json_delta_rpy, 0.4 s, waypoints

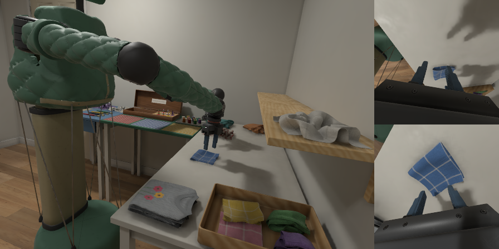R 764 104 856, -3 -4 -100, 50 87 -5, 54. L 722 329 900, 1 -40 -92, 93 -34 16, 44. Base. Camera 931 -850 1213, -29 92 -25, 94 32 8

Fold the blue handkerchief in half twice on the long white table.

{"right": {"position": {"x": -4.5, "y": 7.8, "z": -14.6}, "rotation": {"roll": 1.2, "pitch": -0.8, "yaw": 13.2}}, "left": {"position": {"x": -53.8, "y": 12.9, "z": -5.0}, "rotation": {"roll": -2.5, "pitch": -7.7, "yaw": -3.9}}, "base": {"forward": 0.1, "left": 0.0, "turn_left": 0.0}}
